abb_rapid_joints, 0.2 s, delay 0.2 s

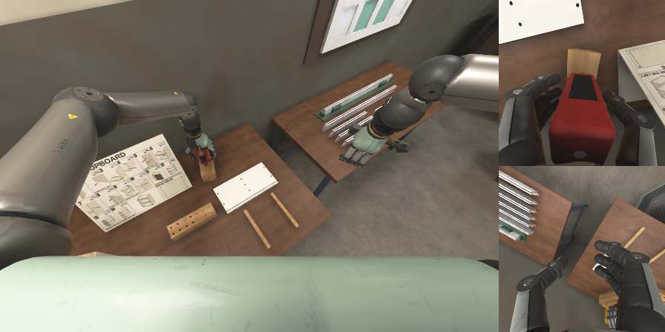R joints 123 62 -130 122 -69 -7 -8, 499 -349 362, 25 -7 -97, -86 43 -26, 39, tips 0 -29 145, 23 28 146, 0 28 146, -23 28 146. L joints 84 19 -124 57 -57 14 61, 632 221 151, -2 -1 -100, -29 96 0, 64, tips 0 42 145, 23 -40 147, 0 -40 147, -23 -39 146. Torso joints 922. Base. Head 0 57. Camera 126 -1 854, 54 0 -84, 0 -100 0
T_ROB_R: MoveAbsJ [123.1,61.6,-130.0,121.7,-68.6,-7.1,-7.9], vmax, fine, tool0;
T_ROB_R: g_MoveTo 39.2;
T_ROB_R: Set_thumb [0.0,-29.3,144.6];
T_ROB_R: Set_index [23.0,27.6,146.3];
T_ROB_R: Set_middle [0.0,27.6,146.3];
T_ROB_R: Set_ring [-23.0,27.7,146.5];
T_ROB_L: MoveAbsJ [84.1,18.8,-123.5,56.7,-56.8,14.4,60.6], vmax, fine, tool0;
T_ROB_L: g_MoveTo 63.9;
T_ROB_L: Set_thumb [0.0,41.7,144.8];
T_ROB_L: Set_index [23.0,-40.0,146.6];
T_ROB_L: Set_middle [0.0,-39.9,146.6];
T_ROB_L: Set_ring [-23.0,-38.8,146.1];
Set_torso [921.8];
Set_base [0.0,0.0,0.0];
Set_head [0.0,57.3];

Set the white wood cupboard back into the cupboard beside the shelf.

T_ROB_R: g_MoveTo 39.5;
T_ROB_R: Set_thumb [0.0,-29.4,144.6];
T_ROB_R: Set_index [23.0,28.3,146.2];
T_ROB_R: Set_middle [0.0,28.3,146.3];
T_ROB_R: Set_ring [-23.0,27.6,146.4];
T_ROB_L: MoveAbsJ [91.1,22.8,-120.5,64.9,-63.0,14.0,62.1], vmax, fine, tool0;
T_ROB_L: g_MoveTo 63.2;
T_ROB_L: Set_thumb [0.0,42.2,144.4];
T_ROB_L: Set_index [23.0,-39.6,146.6];
T_ROB_L: Set_middle [0.0,-40.1,146.6];
T_ROB_L: Set_ring [-23.0,-38.6,146.0];
Set_base [0.0,-0.1,0.0];
